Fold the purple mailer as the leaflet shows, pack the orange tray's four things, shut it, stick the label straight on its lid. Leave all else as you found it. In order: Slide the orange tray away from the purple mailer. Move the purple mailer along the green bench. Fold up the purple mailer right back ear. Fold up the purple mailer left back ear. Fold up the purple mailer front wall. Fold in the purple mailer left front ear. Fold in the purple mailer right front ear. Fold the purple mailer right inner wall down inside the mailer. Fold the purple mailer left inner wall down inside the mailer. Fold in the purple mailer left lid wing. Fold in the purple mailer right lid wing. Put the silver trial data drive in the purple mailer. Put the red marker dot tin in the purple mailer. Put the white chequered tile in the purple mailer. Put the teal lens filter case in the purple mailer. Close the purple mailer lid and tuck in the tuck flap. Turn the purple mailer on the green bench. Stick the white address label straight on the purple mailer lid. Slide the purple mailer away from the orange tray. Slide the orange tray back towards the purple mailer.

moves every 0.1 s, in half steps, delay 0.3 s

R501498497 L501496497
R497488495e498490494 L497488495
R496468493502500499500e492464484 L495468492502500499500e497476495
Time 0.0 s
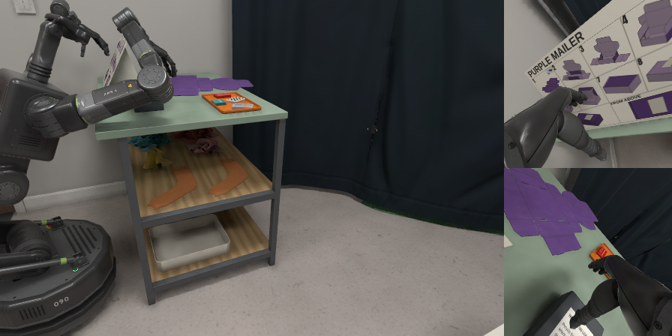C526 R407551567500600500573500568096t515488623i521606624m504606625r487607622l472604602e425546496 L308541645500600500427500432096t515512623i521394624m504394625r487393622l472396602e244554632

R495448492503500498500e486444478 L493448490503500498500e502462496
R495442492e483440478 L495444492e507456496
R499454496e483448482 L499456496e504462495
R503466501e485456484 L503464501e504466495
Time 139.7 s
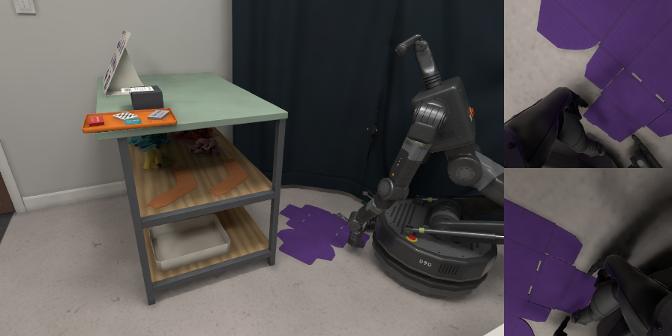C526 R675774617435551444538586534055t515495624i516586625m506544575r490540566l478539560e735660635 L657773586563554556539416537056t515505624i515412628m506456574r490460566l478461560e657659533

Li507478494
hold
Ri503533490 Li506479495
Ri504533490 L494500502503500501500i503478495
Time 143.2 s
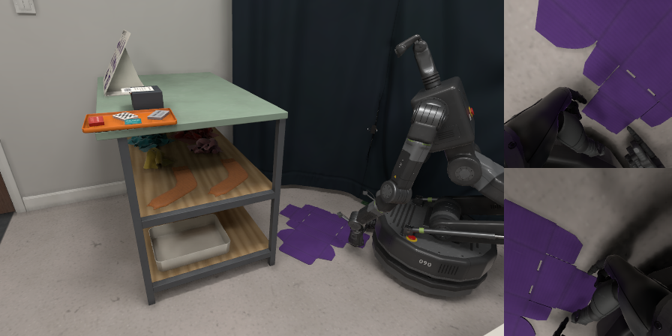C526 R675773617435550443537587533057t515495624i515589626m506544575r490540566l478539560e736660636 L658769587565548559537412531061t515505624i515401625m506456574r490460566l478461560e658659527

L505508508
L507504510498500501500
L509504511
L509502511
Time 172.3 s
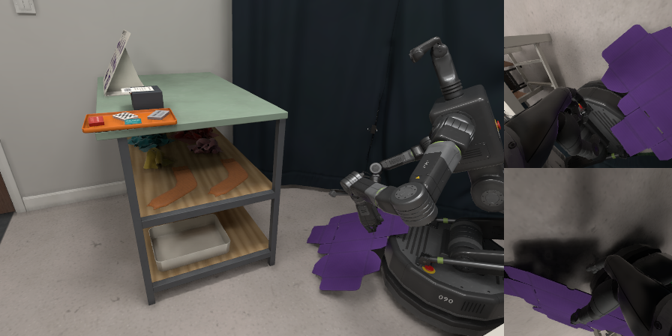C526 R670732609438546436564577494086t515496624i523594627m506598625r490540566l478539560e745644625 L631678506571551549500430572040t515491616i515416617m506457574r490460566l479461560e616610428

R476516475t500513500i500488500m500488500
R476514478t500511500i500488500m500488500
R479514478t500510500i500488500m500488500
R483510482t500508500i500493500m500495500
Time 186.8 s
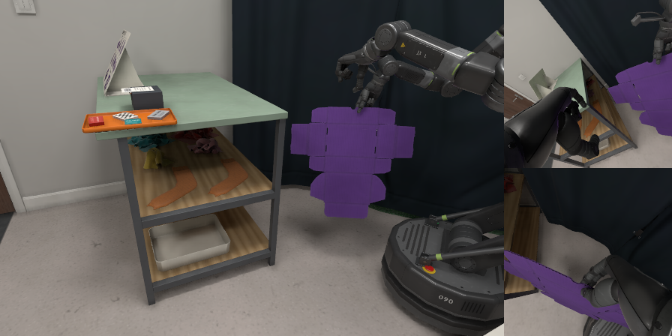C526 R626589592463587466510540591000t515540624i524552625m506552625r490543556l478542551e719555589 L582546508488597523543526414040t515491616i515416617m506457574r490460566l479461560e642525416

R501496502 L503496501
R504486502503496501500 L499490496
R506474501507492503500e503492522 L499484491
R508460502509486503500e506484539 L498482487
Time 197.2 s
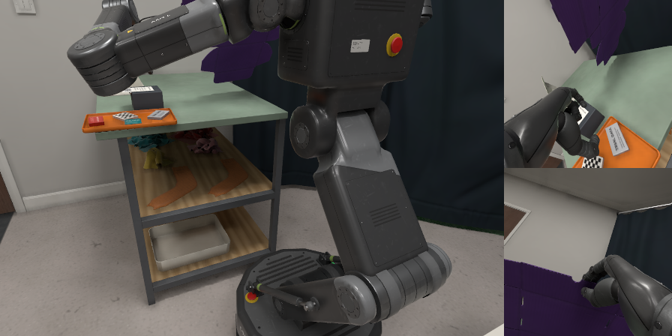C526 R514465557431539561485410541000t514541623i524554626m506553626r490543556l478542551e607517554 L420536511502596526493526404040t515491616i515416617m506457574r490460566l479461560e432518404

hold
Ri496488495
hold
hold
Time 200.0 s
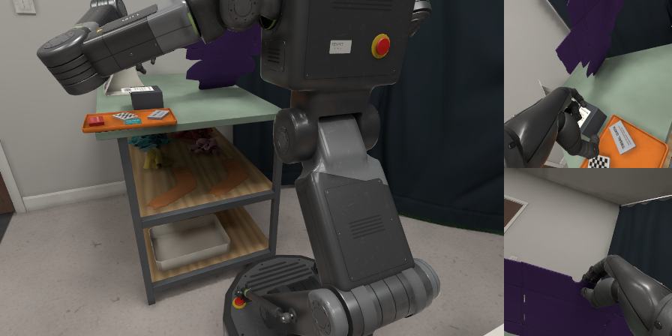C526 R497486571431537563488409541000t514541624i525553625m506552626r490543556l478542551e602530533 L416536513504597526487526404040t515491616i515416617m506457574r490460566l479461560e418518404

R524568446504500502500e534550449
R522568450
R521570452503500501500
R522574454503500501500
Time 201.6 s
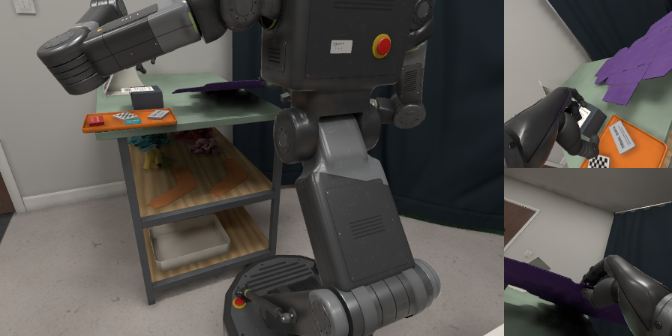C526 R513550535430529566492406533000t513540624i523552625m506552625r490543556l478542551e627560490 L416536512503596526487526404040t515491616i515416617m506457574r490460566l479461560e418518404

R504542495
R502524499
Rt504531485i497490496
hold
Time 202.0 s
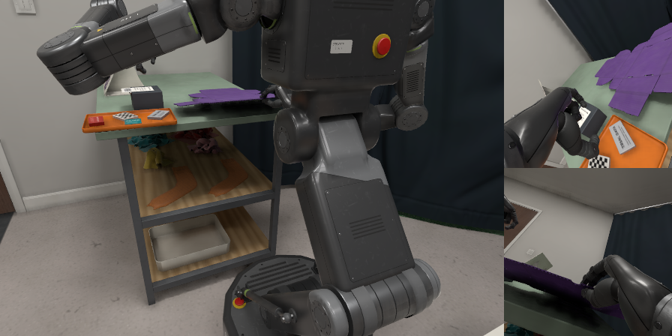C526 R514564531430527566493405530000t513540624i523551624m506552625r490543556l478542551e627561488 L416536512503596526487526404040t515491616i515416617m506457574r490460566l479461560e418518404

hold
Ri498488494m499481488
hold
R502500503
Rt505532484i498489495
hold
Ri498490496
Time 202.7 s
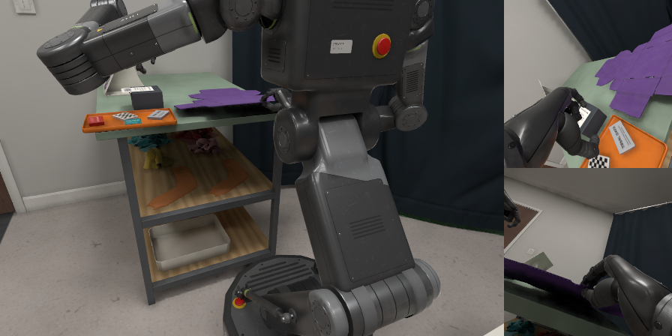C526 R514566532430527566493405531000t513539624i523550624m506552625r490543556l478542551e626561487 L416536512503596526487526404040t515491616i515416617m506457574r490460566l479461560e418518404

hold
R501500502i497491496
R501508502497500499500e500508500 L501508502e500508500
R501524502e502524499 L501524502e498522501
R501538502e501540497 L501538502e497536499
R501542502e502546499 L501540502e497538499
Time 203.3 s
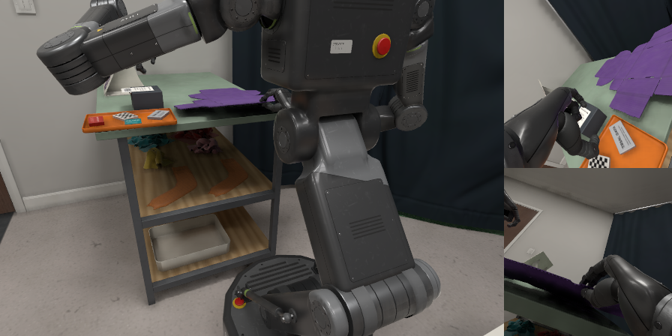C526 R514567532430527566493405531000t513539624i524550625m506552625r490543556l478542551e626561487 L416536512503596526487526404040t515491616i515416617m506457574r490460566l479461560e418519404

R501532502e503540501 L501532502e496534501
R501516502e503524501 L503516501e497520499
Re500508500
Rt506533483
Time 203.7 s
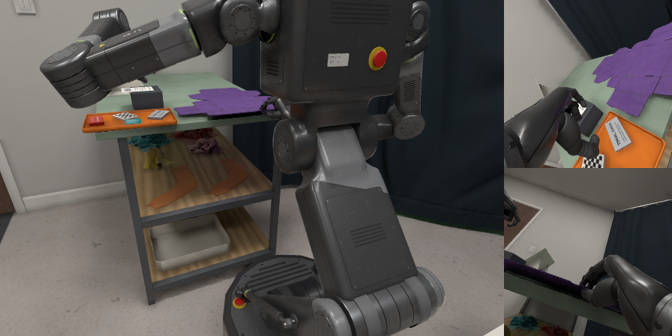C526 R514575532430528566492405532000t513539624i524550624m506552625r490543556l478542551e626568487 L416544512504596526487526404040t515491616i515416617m506457574r490460566l479461560e418525404

hold
L501500502
Li500499501
R503504501 L521506522497510502500t500504506i500494509
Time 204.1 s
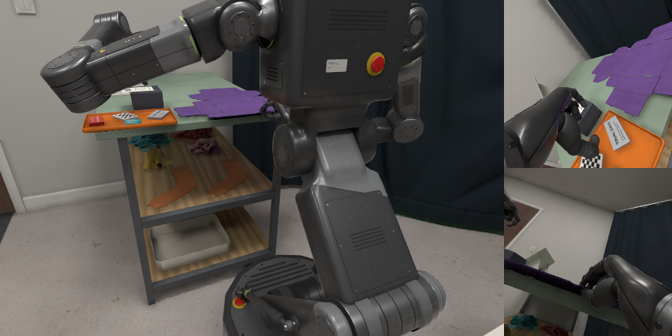C526 R514576532430527566492405531000t513539624i524550624m506552625r490543556l478542551e627571487 L416545512503596526487526404040t515491616i515416617m506457574r490460566l479461560e417527403

R503510498 L556518552493528504500t497509509i500492509
R503514498 L578522575490540507500t501515507i500486505
R503516501 L585524583490542507500t498516502i500488500
R503510501 L584524581490542507500t503511499i500489498
L585524578491542508500t500507499
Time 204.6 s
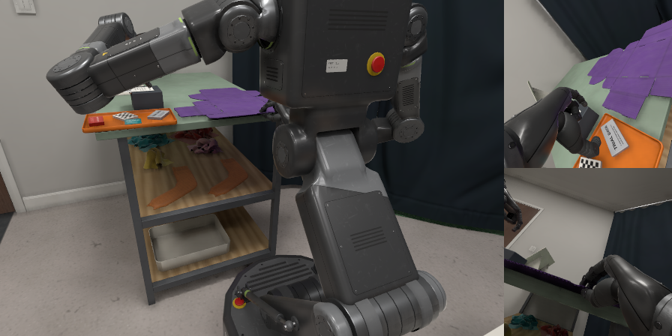C526 R514577531430527566492405531000t513539624i524550624m506552625r490543556l478542551e627571487 L421547517504597523478524405048t515495621i515409624m506457574r490460566l479461560e417530410

L585522578491542508500t501503499
L585524578490542507500
L585524578490542507500
Rt507533483 L587524577491542508500
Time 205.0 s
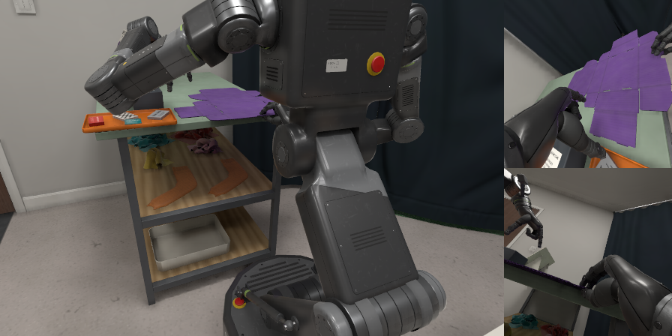C526 R514578531430527566493405531000t513539624i524550624m506553625r490543556l478542551e626571487 L439552533505599514448515416070t515511623i515395624m506457574r490460566l479461560e421537437

L586530573491540508500
L586542565490540507500
L583558550493530504500
L579570537
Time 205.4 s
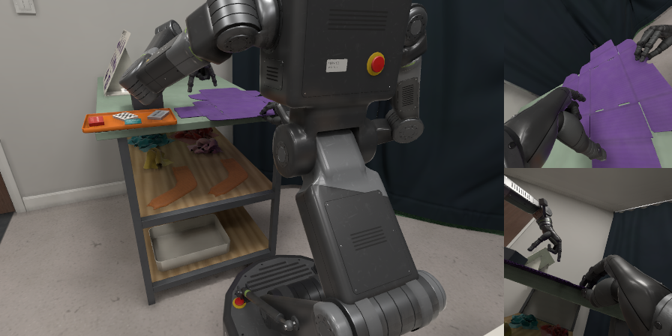C526 R514578531430527566493405531000t513539624i524550624m506553625r490543556l478542551e626571487 L457558550503600505424506435072t515512623i515394623m506457574r490460566l479461560e431536462

L556564520
L526546507
L503532501
Rt507532484i497492496m498481488 L499528498
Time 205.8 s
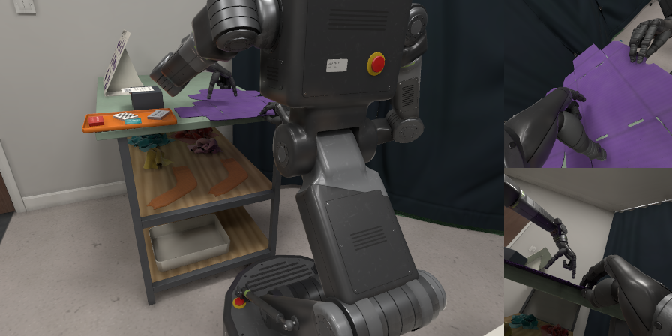C526 R515579531430527566493405531000t514539624i524550624m506553625r490543556l478542551e626571487 L475570561500600499412500452072t515512623i515394623m506457574r490460566l479461560e445536478

Rt504516494i498496498m499490495 L500520500
Rt500499500i501500500m499500500 L499520498
R500504500i500501500m500501500 L498520497498500501500t500498501
R500502500500500500500t500499500i500501500m500502500 Lt500497501
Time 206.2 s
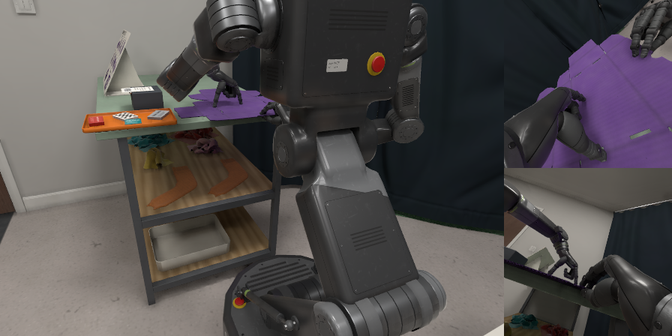C526 R515579531430527566493405531000t514539624i524550624m506553625r490543556l478542551e626571487 L478577562500600500412500452073t515514622i515394623m506457574r490460566l479461560e448539478

Rt500499500i500502500m500502500
Rt500497500i500503500m500503500 Lt500496501
Rt501491499i500511500m500509499r500498503l500500502
Rt501487500i501516501m500514500r500498506l501498505 Li501500500
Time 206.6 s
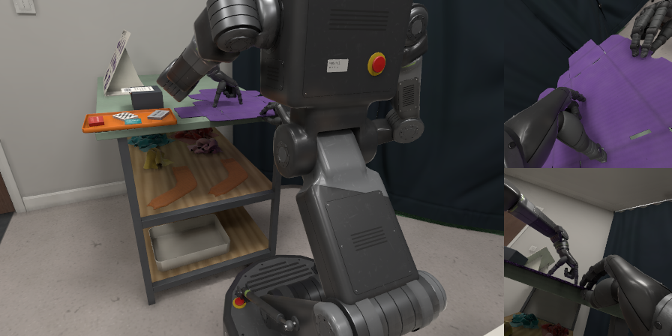C526 R515579531430527566493405531002t513537624i524552625m506555625r490543556l478542551e626571487 L478577562500600501412501452073t515514622i515395624m506457574r490460566l479461560e448539478

R499500503t501484500i500517501m500517500r500499505l500498503 Lt500495501
Ri499514500r500500503l501498505 Li501501500
Rm500507500r500500502l500499504 Lt500494501i501503501
Ri499504500r500500502 L499520498i501505501
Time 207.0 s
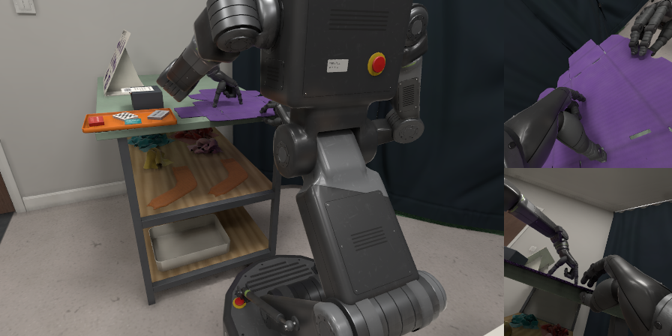C526 R515579531430527566493405531019t514529624i525562625m506564625r490541559l478541553e626571487 L478577562500600501412500452073t515514622i515394623m506457574r490460566l479461560e448539478

Rr500500502 Li501507502
Rr500500502l501500501 Li501509503
Rr500500502 Li501511503
Rr500500502 Li501512504
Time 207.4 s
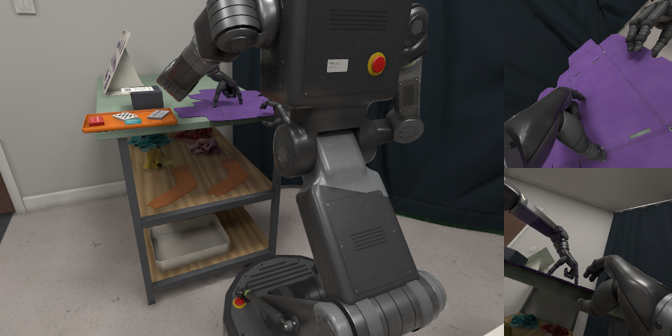C526 R515579531430527566493405531043t514518624i524576625m506576625r490541563l478539558e626571487 L478577562499600501412500452073t515513622i515393623m506457574r490460566l479461560e448539478

R505498497 Lt499494501i501514504
R512494490 Li501514504
R518492483
R520492482
R530480473
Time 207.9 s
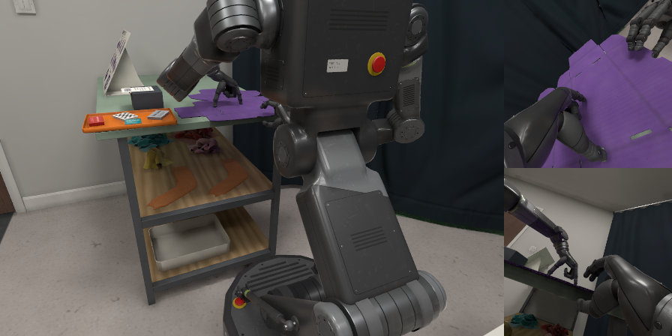C526 R516579530430527566493405531044t514518624i524576625m506576625r490541566l479539559e627571487 L478577562500600501412501452072t516514622i516396624m506457574r490460566l479461560e448539478

R543460460 Lt499494502
R539460465 Li500512503
R518480483
Lt499494501
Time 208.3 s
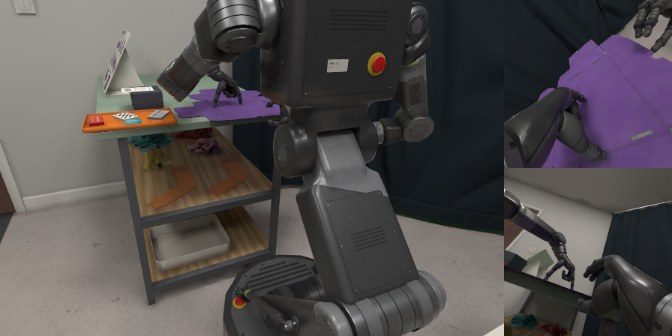C526 R521575525430527566493405531044t514518624i524576625m506576625r490541566l479539559e632569485 L478577562500600501412501452072t516513622i516396624m506457574r490460566l479461560e448539478

hold
hold
Lt499494501
hold
R495500503
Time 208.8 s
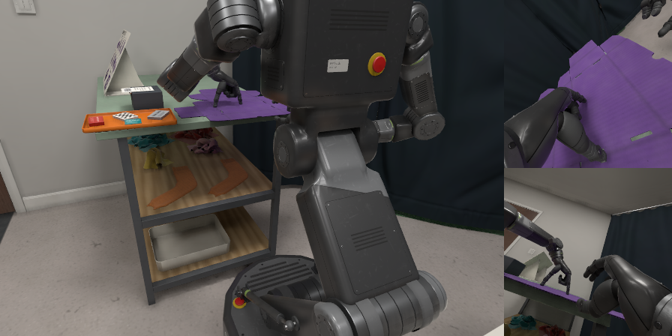C526 R525571521430527566493405531044t514518624i524576625m506576625r490541566l479539559e638566483 L478577562501600501412501452072t515514622i515397625m506457574r490460566l479461560e448539478

hold
Li501512502
hold
hold
hold
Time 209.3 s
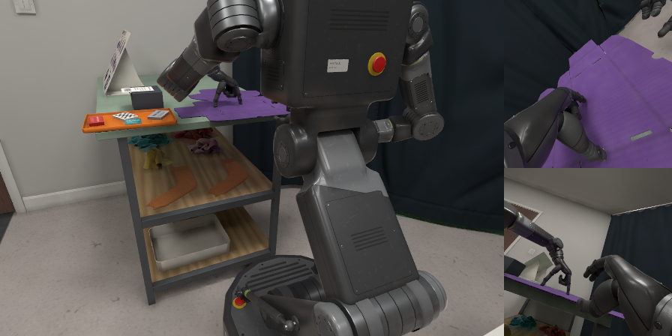C526 R525571521430527566493405531044t514518624i524576625m506576625r490541566l479539559e637567483 L478577562500600501412501452071t515513622i515397625m506457574r490460566l479461560e448539478

hold
hold
hold
hold
Li501512503
Li502512503
hold
hold
hold
hold
hold
hold
Li501512503
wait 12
Rt501499500i500502500m500499500
Rt500492501i498510501m499489495
Rt500481501i495518501m499472476
Rt501476500i495524499m500471461
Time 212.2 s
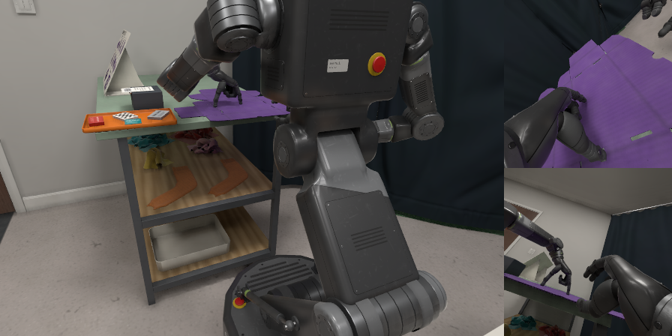C526 R525571521430527566493405531044t515518624i524576625m506576625r490541566l479539559e637567483 L478577562500600501412501452071t515513622i515397624m506457574r490460566l479461560e448539478

Rt500478497i494520497m501481459
Rt500487497m501494473
Rm501499489
Rm500499496
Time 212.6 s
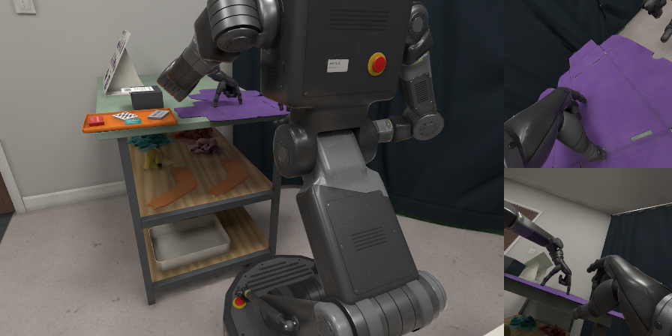C526 R525571521430527566493405531061t515496625i519598626m505547594r490541566l479539559e637567483 L478577562500600501412501452071t515513622i515397624m506457574r490460566l479461560e448539478

hold
hold
Rm500500499 Li500512503
hold
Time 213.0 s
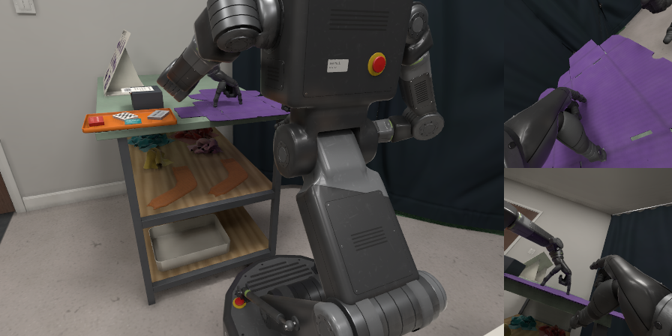C526 R525571521430527566493405531072t515488623i516606624m506543575r490541566l479539559e637567483 L478577562500600501412501452071t515513622i515397624m506457574r490460566l479461560e448539478

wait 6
Li501512502
hold
hold
hold
Lt500495501
hold
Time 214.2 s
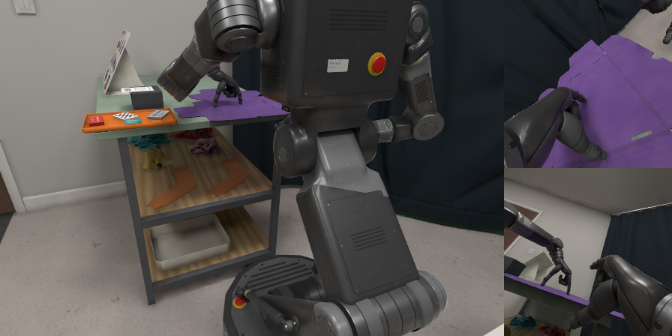C526 R525571521430527566493405531072t515488623i516606624m506543574r490541566l479539559e637567483 L478577562500600501412501452071t515513622i515397624m506457574r490460566l479461560e448539478

Li502512503
hold
hold
hold
hold
hold
hold
Li501512503
Lt499495501
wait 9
Rt500510502i499490502
Rt500515502i499485502
Rt500515499i499484496
Rt500512494i500488492 Li500512503
Rt500511487i500489485
Rt501511484i501491486
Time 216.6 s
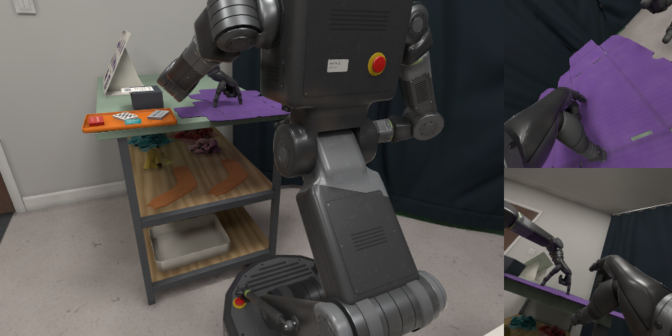C526 R525571521430527566493405531060t515496624i515597625m506543574r490541566l479539559e637567483 L478577562500600501412501452071t515513622i515397624m506457574r490460566l479461560e448539478

Rt500505491i500497493
Rt500502496i500501500
Rt500505498i500496500m500500499r500500499l500500499
Rt501502498i501498498m500501500r500500501l500500501
